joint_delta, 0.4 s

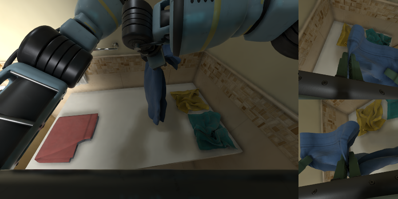R joints 135 8 -102 94 -106 99 -17, 532 -53 1232, 66 -38 -65, -75 -25 -61, 6. L joints 115 -7 -45 23 79 -86 -48, 657 -34 1280, 22 -61 -76, -97 -23 -10, 5. Torso joints 491. Base. Head 0 46. Camera 129 0 1416, 70 0 -72, 0 -100 0

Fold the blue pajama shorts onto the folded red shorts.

R496498498505498500509498 L484512499534498499515502 B500500500 E500500
